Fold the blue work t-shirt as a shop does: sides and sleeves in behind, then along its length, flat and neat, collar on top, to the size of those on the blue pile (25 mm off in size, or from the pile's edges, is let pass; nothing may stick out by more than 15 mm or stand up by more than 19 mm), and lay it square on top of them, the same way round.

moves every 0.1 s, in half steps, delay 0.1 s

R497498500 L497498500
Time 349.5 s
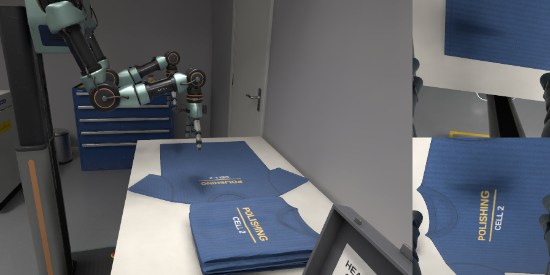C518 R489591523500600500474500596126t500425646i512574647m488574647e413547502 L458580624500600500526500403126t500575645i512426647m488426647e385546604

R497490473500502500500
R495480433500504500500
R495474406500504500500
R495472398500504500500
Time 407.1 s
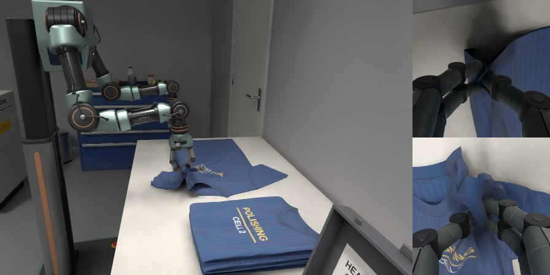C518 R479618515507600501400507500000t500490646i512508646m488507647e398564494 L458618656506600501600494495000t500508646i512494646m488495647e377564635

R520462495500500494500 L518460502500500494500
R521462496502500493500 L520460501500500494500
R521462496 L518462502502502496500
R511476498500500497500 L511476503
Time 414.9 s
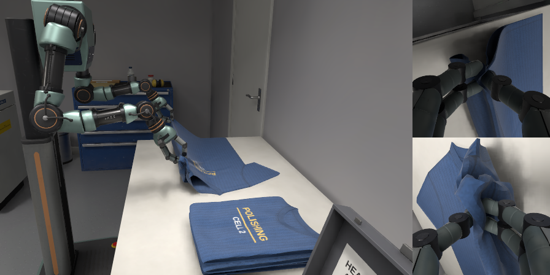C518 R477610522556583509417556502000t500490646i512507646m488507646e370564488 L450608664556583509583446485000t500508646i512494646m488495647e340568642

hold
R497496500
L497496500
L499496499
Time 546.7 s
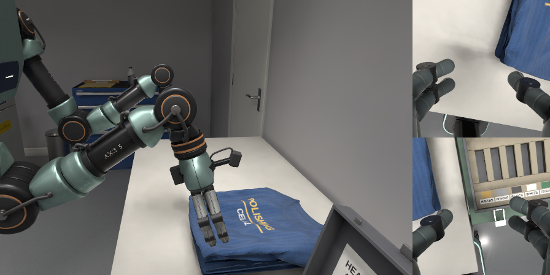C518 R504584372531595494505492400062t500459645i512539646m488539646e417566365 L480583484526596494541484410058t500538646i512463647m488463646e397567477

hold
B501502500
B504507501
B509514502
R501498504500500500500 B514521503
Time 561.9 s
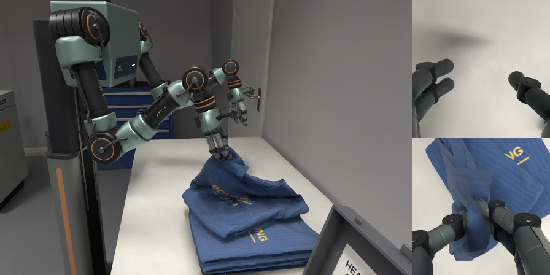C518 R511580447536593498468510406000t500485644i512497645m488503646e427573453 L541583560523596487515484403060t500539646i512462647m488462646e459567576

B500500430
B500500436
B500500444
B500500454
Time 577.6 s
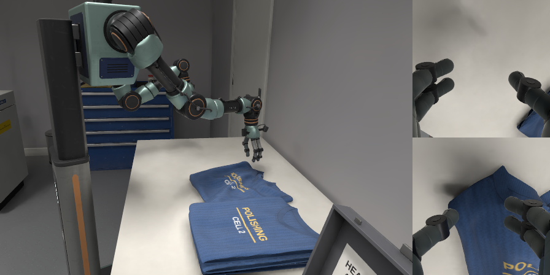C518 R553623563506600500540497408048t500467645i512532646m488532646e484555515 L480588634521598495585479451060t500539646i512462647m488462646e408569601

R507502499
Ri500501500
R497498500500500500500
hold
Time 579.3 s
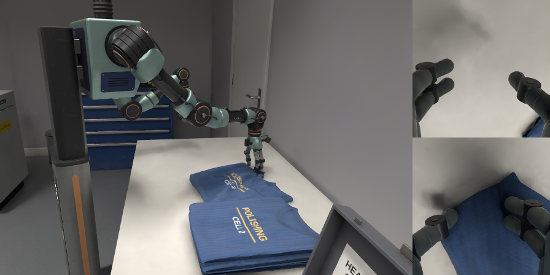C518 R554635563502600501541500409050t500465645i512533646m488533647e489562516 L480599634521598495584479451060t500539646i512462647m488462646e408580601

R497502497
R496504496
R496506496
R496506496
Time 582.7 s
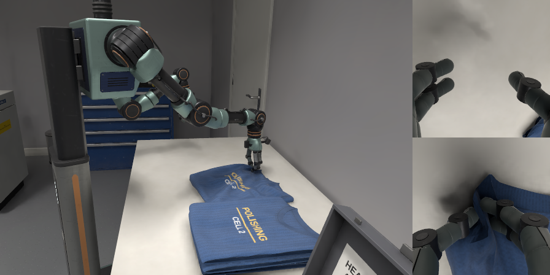C518 R554636562502600501541500409004t500490647i512506648m488516646e490562515 L480599634521598495584479451060t500539646i512462647m488462646e408580601

Rt500513494i500488495m500492498
Rt500523487i500480489m500483494
Rt500530481i500473485m500477491
hold
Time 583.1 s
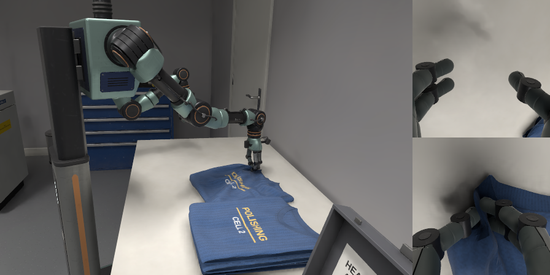C518 R554636562502600501541500409001t500491646i512506648m488513645e490562515 L480599634521598495584479451060t500539646i512462647m488462646e408580601

hold
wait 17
R494500497
R494492497
R494484497
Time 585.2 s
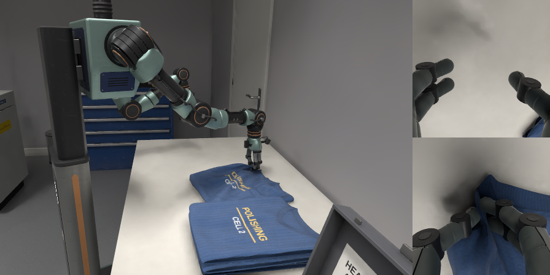C518 R554636562502600501541500409001t500491646i512506648m488512645e489563515 L480599634521598495585479451060t500539646i512462647m488462646e408580601

R494476497501500499500
R493472496503500497500i500473485
R492470494506500497500
R490468493506500497500
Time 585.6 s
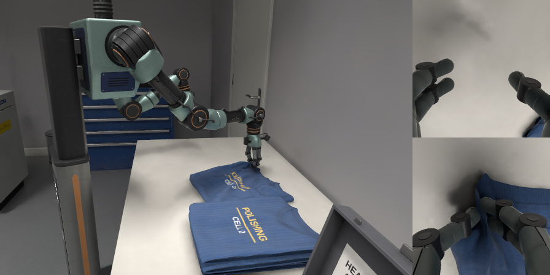C518 R553631562503600503540501409001t500491646i512506648m488512645e487565514 L480599634521598495584479451060t500539646i512462647m488462646e408580601

R490464490506500497500
R488462490506500500500
R488464490506500500500
R490476493
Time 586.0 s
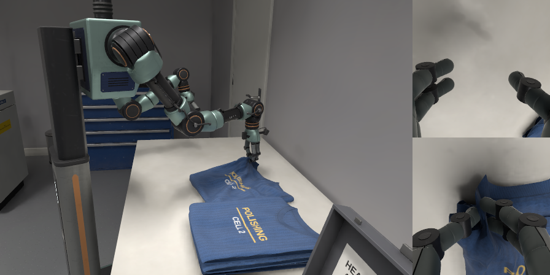C518 R551624560505600507540505409001t500491646i512506648m488512645e483569511 L480599634521598495585479451060t500539646i512462647m488462646e408580601

R496490496
hold
hold
hold
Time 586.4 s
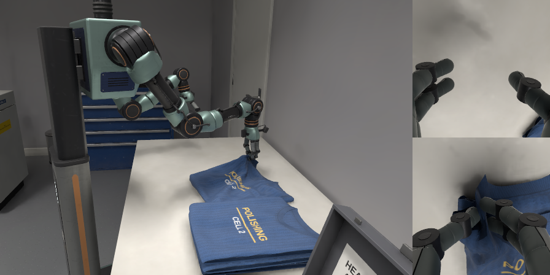C518 R550622559505600508540506409001t500491646i512506648m488512645e481571510 L480599634521598495585479451060t500539646i512462647m488462646e408580601

hold
hold
R480478491507502499500
R464460482513502499500
R455456479513504499500
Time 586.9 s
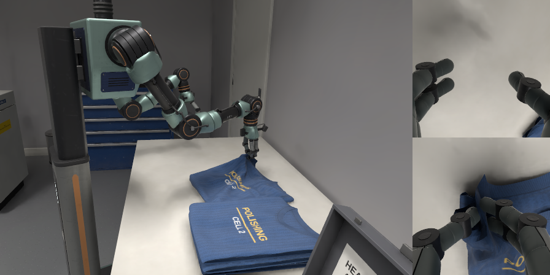C518 R547618558505599513539510409001t500491646i512506648m488512645e477574507 L480599634521598495584479451060t500539646i512462647m488462646e408580601

R458460482514504500500
R460464483514504500500
R464468485514504500500
R464472487511504500500
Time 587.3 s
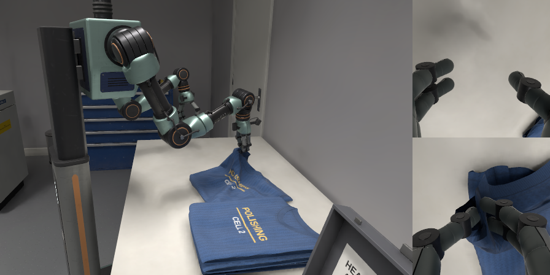C518 R539611555507597522537518409001t500491646i512506648m488512645e472578502 L480599634521598495584479451060t500539646i512462647m488462646e408580601

R462474489510506502500
R464474490511508500500
R465476492511508500500
R468478492511508500500
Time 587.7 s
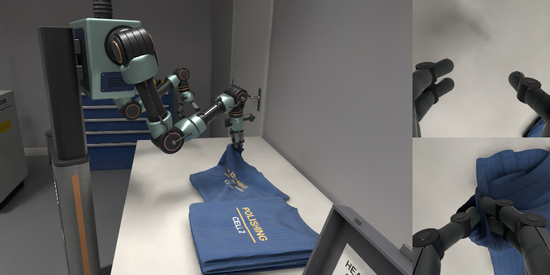C518 R532605553508595530532526409001t500491646i512506648m488512645e465582498 L480599634521598495585479451060t500539646i512462647m488462646e408580601

R469480493508508500500
R469484493508508500500
R470486495511506500500
R482490498
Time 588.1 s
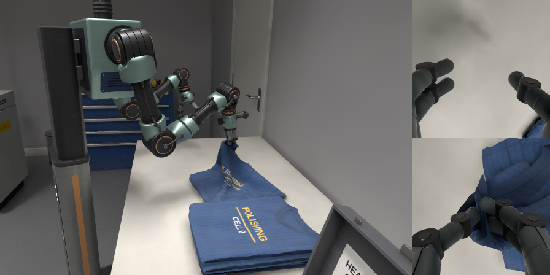C518 R525601551510593536527532409001t500491646i512506648m488512645e459584495 L480599634521598495585479451060t500539646i512462647m488462646e408580601

R493496498
hold
hold
hold
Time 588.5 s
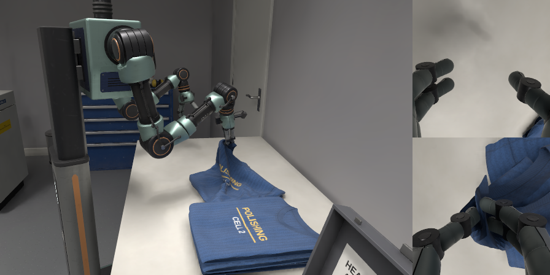C518 R524601551510592538526534410001t500491646i512506648m488512645e457584494 L480599634521598495585479451060t500539646i512462647m488462646e408580601

hold
B500500498
B500500489
B500500475
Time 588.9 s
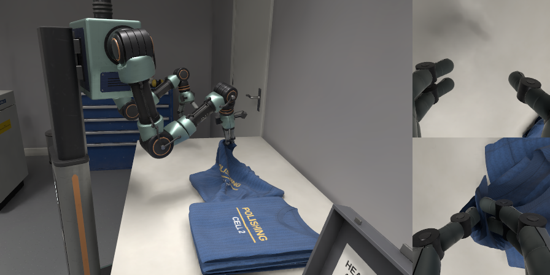C518 R524601551510592538526534410001t500491646i512506648m488512645e457584494 L481599634521598495584479450060t500539646i512462647m488462646e408580601

B500500459
B500500447
B500500437
B500500431
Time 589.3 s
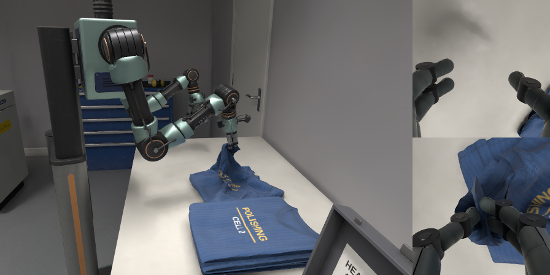C518 R527601534515592536513534407000t500491646i512506648m488512645e453584487 L495599622520598492577479439060t500539646i512462647m488462646e417580599

B500500430
B500500434
B500500444
B500500455
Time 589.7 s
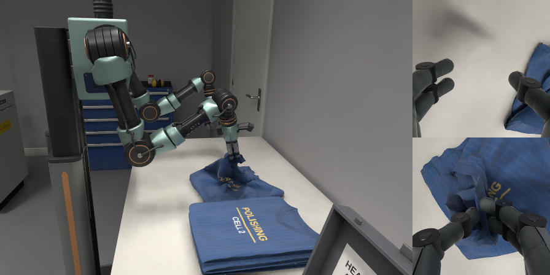C518 R527601507522592532494534406000t500491646i512506648m488512645e445584477 L514599600518598488563480425060t500539646i512462647m488462646e433580594

B500500468
B500500484
hold
hold
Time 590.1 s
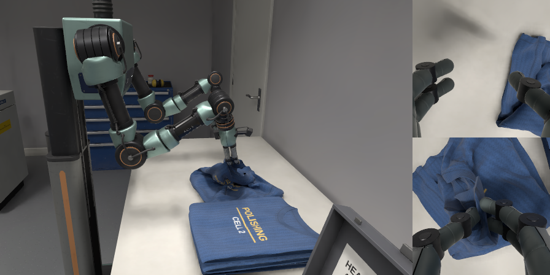C518 R525601497525592531487534407000t500491646i512506648m488512645e441584472 L520599590517598487557480420060t500539646i512462647m488462646e440580590

hold
R497498500500502500500
hold
hold
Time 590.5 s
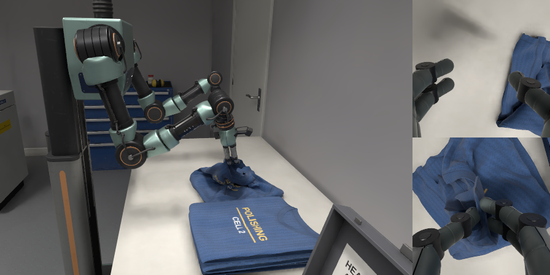C518 R525601497525592530486534407000t500491646i512506648m488512645e441584472 L520599591517598487557479420060t500539646i512462647m488462646e440580590

hold
hold
L507506488500502500500t500499500i500501500m500501500
L518514475500506500500t500492499i500506499m500506500
L527518467500508500500t500497500i500503500m500503500
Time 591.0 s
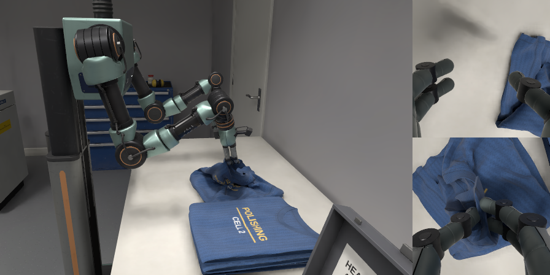C518 R525601498525592530486534407000t500491646i512506648m488512645e441584473 L521601589517598487556479420059t500539646i512463647m488462646e440579589

L532522461499508499500t500492499i500506499m500506499
L535526456499508499500t500484497i500513498m500513498
L537528455499510499500t500496500i500503500m500503500
L540528455499510499500t500505501i500497501m500497501
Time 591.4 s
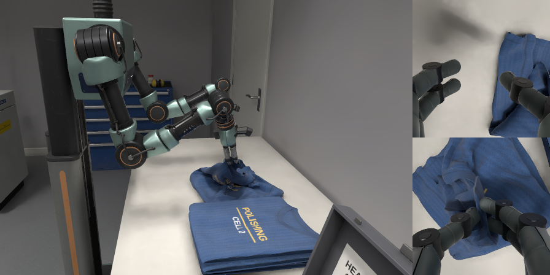C518 R525601497525592530486534407000t500491646i512506648m488512645e441584473 L529606581516598485551479416036t500526644i512473645m488472645e445578581

L540530452497510500500m500494501
L540530452499510499500
L537528455499510499500
L534526457499508499500
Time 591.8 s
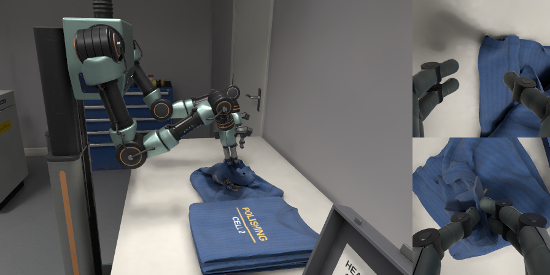C518 R525601497525592530486534407000t500491646i512506648m488512645e441584473 L538613570514597482544478413049t500533645i512468647m488467646e451574574

L532524461499508499500
L527518467499508499500
L522514474499506499500
L510508485
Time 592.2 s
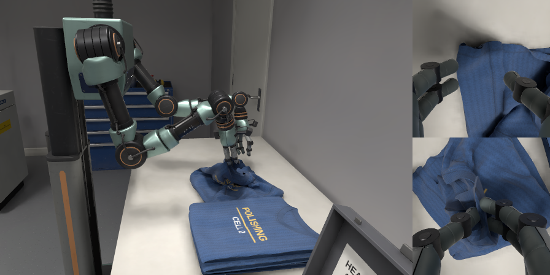C518 R525601497525592530486534407000t500491646i512506648m488512645e441584473 L545619561513597480538477410049t500534645i512467647m488467646e458568571

hold
hold
L497498500
L497500500t500499500i500501500
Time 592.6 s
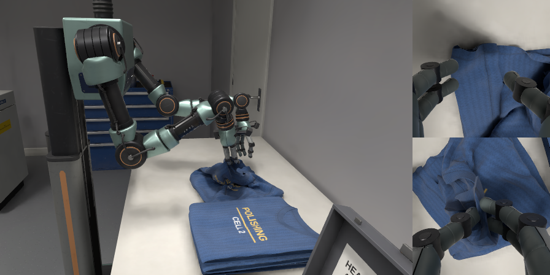C518 R525601497525592530486534407000t500491646i512506648m488512645e441584473 L546619561513597480538476410049t500534645i512467647m488467646e458568570

L491512505503502503500m500501500
L484526509504506504500
L483532508504508504500
L484530507504506504500
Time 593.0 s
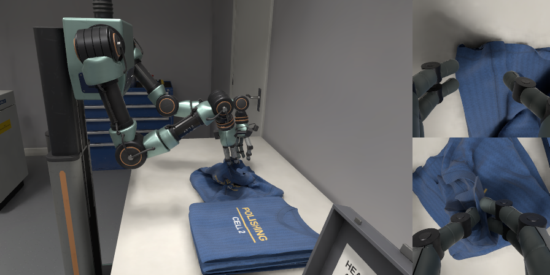C518 R525601497525592530486534407000t500491646i512506648m488512645e441584473 L543624562510598482535479409048t500533645i512468647m488468646e457569571

L487526507505506506500
L489522505506506503500
L491520503504504502500
L492520500
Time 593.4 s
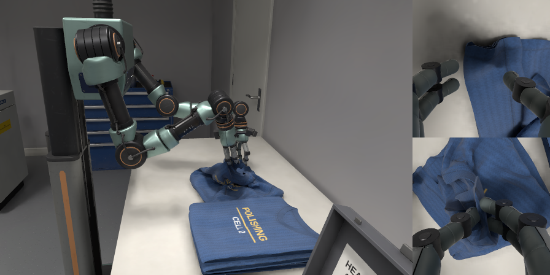C518 R525601497525592530486534407000t500491646i512506648m488512645e441584473 L541630563507599485532483407048t500533645i512468647m488468646e458569571

L494516500501502501500
L496516501
L497516500
L497514500501502499500
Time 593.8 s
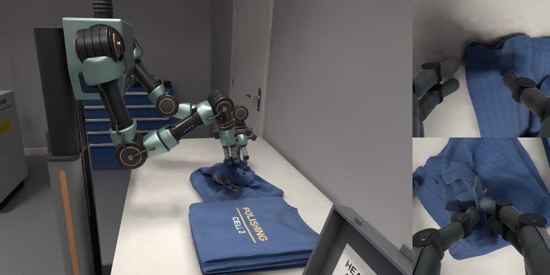C518 R525601497525592530486534407000t500491646i512506648m488512645e441584473 L541634563506599486531485406048t500533645i512468647m488468646e458569571

L497510500503502500500
L496508498
hold
hold
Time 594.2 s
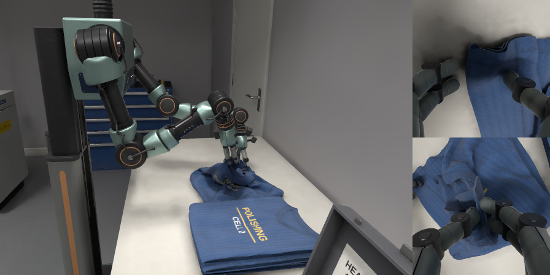C518 R525601497525592530486534407000t500491646i512506648m488512645e441584473 L541636563506599487531486406047t500533645i512468647m488468646e458568571

L497502500i500499500
hold
Lt500496500i500504500m500504500
Lt500495500i500505500
Lt500495500m500504500
Lt500495500i500505500m500504500
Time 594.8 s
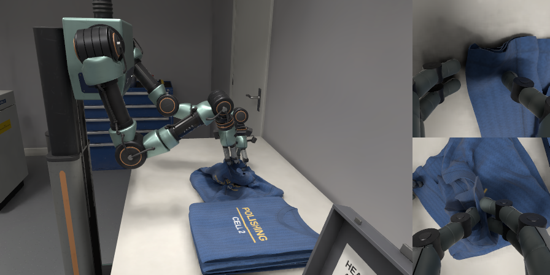C518 R525601497525592530486534407000t500491646i512506648m488512645e441584473 L541636563505599487531486406042t500530645i512471646m488470646e458568571

Lt500495500i500505500m500504500
Lt500495500i500505500m500504500
Lt500495500i500505500m500504500
Lt500495500i500505500m500504501
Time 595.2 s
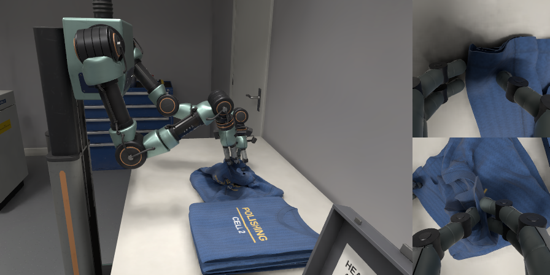C518 R525601497525592530486534407000t500491646i512506648m488512645e441584473 L541637563505599487530486406032t500524645i512476646m488474646e458568571

Lt500495500i500504500m500504501
Lt500495500i500504500m500504500
Lt500495500i500504500m500505500
Lt500495500i500504500m500505500
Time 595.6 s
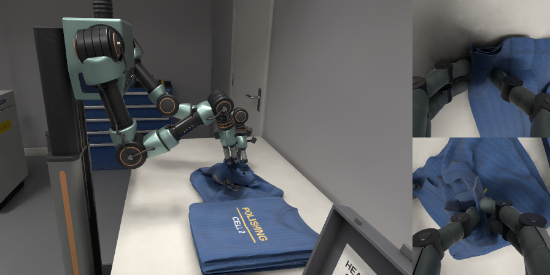C518 R525601497525592530486534407000t500491646i512506648m488512645e441584473 L540637563505599487530486406021t500519646i512481646m488479647e458568571

Lt500495500i500505500m500504500
Lt500495500i500505500m500505500
Lt500494500i500505500m500505500
Lt500494500i500505500
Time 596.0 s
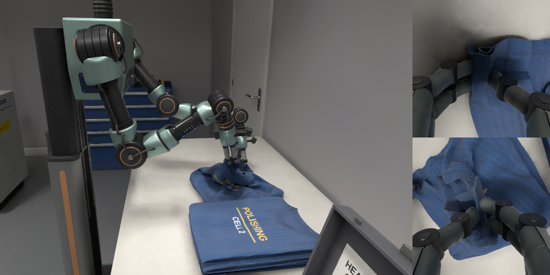C518 R525601497525592530486534407000t500491646i512506648m488512645e441584473 L540637563505599487530486406011t500514646i512486647m488484646e458568571

Lt500494499i500505500m500505500
Lt500493499i500505500m500505500
L497500500t500493499i500506500m500505500
Lt500498499i500507499m500506500
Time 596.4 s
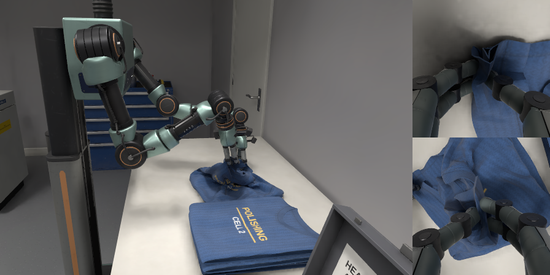C518 R525601497525592530486534407000t500491646i512506648m488512645e441584473 L540637563505599487530486406003t500510646i512490647m488488647e458568571

Li500508499m500507500
Li500504498m500507499
Lm500508499
Lt500492497i500507497m500506497
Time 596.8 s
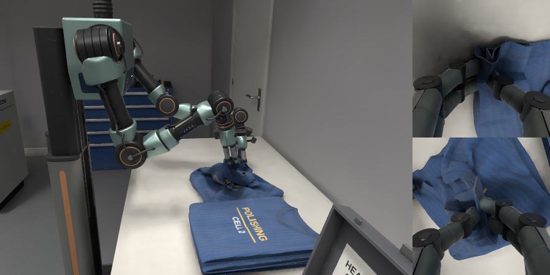C518 R525601497525592530486534407000t500491646i512506648m488512645e441584473 L540636563506599487531486406002t500512647i512493648m488492648e458568571

Lt500481491i500515493m500514493
Lt500472484i500523489m500521488
Lt500469481i500525487m500523487
Li500524487m500523487
L499500499
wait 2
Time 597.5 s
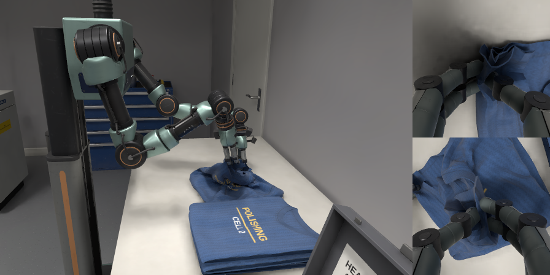C518 R525601497525592530486534407000t500491646i512506648m488512645e441584473 L540637563505599487531486406000t500510646i512495647m488494647e458568571

L499500499
hold
L499500496
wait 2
L499502499
L500502497
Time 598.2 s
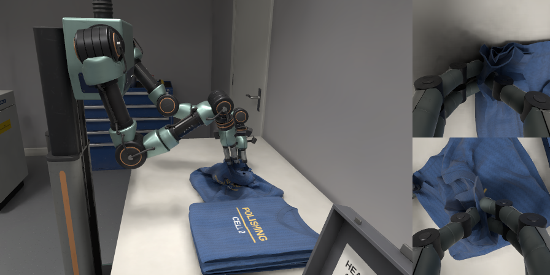C518 R525601497525592530486534407000t500491646i512506648m488512645e441584473 L541637563505599487531486406000t500510646i512495647m488494647e458568571

hold
hold
L497502497
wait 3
L497494497
L496486498497500500500
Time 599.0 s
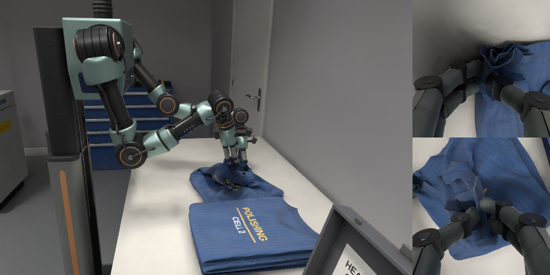C518 R525601497525592530486534407000t500491646i512506648m488512645e441584473 L541637562505599487531486406000t500510646i512495647m488494647e458568571

L496482498
L494482500497498500500
L496486498
hold
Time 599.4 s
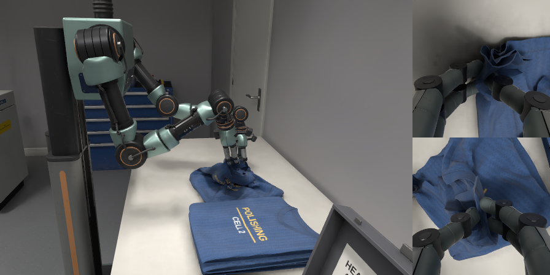C518 R525601497525592530486534407000t500491646i512506648m488512645e441584473 L540634562506599485531484406000t500509646i512495647m488494647e457569571

hold
hold
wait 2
L499496501
hold
